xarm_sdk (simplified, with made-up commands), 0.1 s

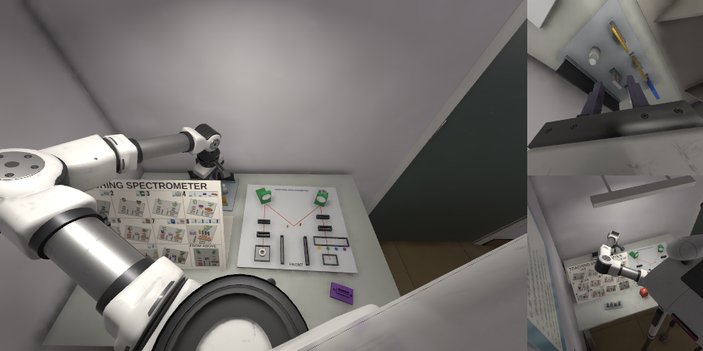R 758 5 100, 15 13 -98, -66 75 0, 40. Base. Head -20 48. Camera 244 -27 655, 63 -23 -74, -34 -94 0
arm.set_servo_cartesian([758.3, 4.6, 99.7, 179.9, 11.4, -138.5])
arm.set_gripper_position(313)
base.move(0.0, 0.0, 0.0)
head.move(-20.0, 47.9)

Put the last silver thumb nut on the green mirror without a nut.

arm.set_servo_cartesian([780.3, 64.1, 99.8, 179.8, 13.5, -130.3])
